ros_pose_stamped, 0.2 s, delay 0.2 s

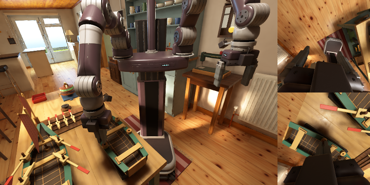R 531 -220 147, -1 -1 -100, -7 -100 1, 6. L 404 288 309, 0 0 -100, 0 -100 0, 94. Base. Camera 872 -42 519, -89 -7 -46, -4 100 -6
right_pose: {position: {x: 0.5310, y: -0.2202, z: 0.1470}, orientation: {x: 0.999, y: -0.035, z: -0.005, w: 0.003}}
right_gripper: {position: 0.0060}
left_pose: {position: {x: 0.4042, y: 0.2879, z: 0.3094}, orientation: {x: 1.000, y: 0.000, z: -0.001, w: 0.000}}
left_gripper: {position: 0.0940}
base: {forward: 0.0000, left: 0.0000, turn_left: 0.000}

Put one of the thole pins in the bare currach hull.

right_pose: {position: {x: 0.5317, y: -0.2200, z: 0.1356}, orientation: {x: 0.999, y: -0.035, z: -0.005, w: 0.003}}
right_gripper: {position: 0.0063}
left_pose: {position: {x: 0.4044, y: 0.2878, z: 0.3093}, orientation: {x: 1.000, y: 0.000, z: 0.000, w: 0.000}}
